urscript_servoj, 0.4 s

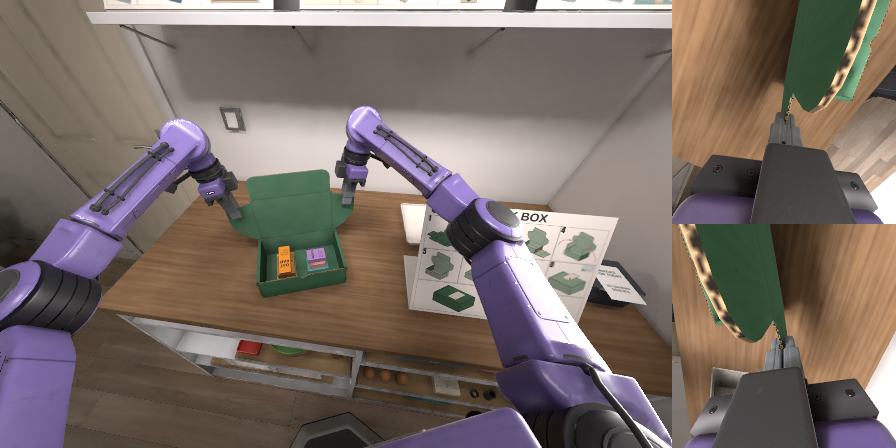R joints 93 22 105 52 -46 -124 -16, 644 -157 199, 0 17 -99, 100 1 0, 7. L joints 94 23 102 54 -45 -121 -16, 643 156 200, 1 -17 -99, -100 -1 0, 2. Torso joints 747. Base. Head -12 44. Camera 130 -17 607, 70 -15 -69, -21 -98 0
servoj([1.6218, 0.3831, 1.8376, 0.9135, -0.8046, -2.1648, -0.2748]) # right
rq_move(237) # right
servoj([1.6487, 0.4013, 1.7805, 0.9408, -0.7812, -2.1200, -0.2720]) # left
rq_move(248) # left
set_torso([0.747])
set_base([0.000, 0.000, 0.0000])
set_head([-0.2102, 0.7669])

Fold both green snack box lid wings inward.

servoj([1.6242, 0.4137, 1.8224, 0.9723, -0.8147, -2.1315, -0.1985]) # right
rq_move(255) # right
servoj([1.6487, 0.4322, 1.7648, 0.9979, -0.7936, -2.0827, -0.1992]) # left
rq_move(255) # left
set_base([0.000, 0.000, -0.0004])
